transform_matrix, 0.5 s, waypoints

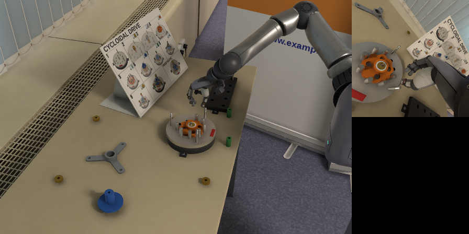R 543 -163 112, 0 0 -100, 99 -13 0, 18, tips 12 24 105, 21 55 105, 5 55 105, -8 34 51. Base. Camera 306 917 903, 22 -76 -61, -96 -28 0
matrix: 0.133 0.991 0.001 0.543 0.991 -0.133 0.000 -0.163 0.000 0.001 -1.000 0.112; gripper: 0.018; thumb: 0.012 0.024 0.105; index: 0.021 0.055 0.105; middle: 0.005 0.055 0.105; ring: -0.008 0.034 0.051
base: 0.000 0.000 0.000

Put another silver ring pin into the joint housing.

matrix: 0.683 0.730 0.004 0.531 0.730 -0.683 -0.002 -0.356 0.002 0.005 -1.000 0.094; gripper: 0.023; thumb: 0.012 0.022 0.104; index: 0.020 0.057 0.105; middle: 0.005 0.057 0.105; ring: -0.008 0.034 0.055
